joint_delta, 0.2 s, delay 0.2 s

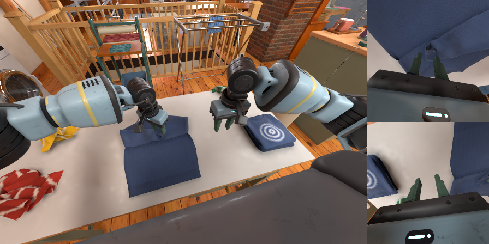R joints 94 51 -64 120 83 -104 66, 433 -236 933, -1 1 -100, 1 100 1, 35. L joints 113 13 -98 82 -91 73 -154, 533 -6 866, 4 -13 -99, 69 72 -7, 30. Torso joints 412. Base. Head -15 50. Camera 186 -20 1313, 62 -17 -77, -26 -97 0

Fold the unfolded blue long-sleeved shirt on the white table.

R542439452355476527460500 L530531490651495537756500 B500500500
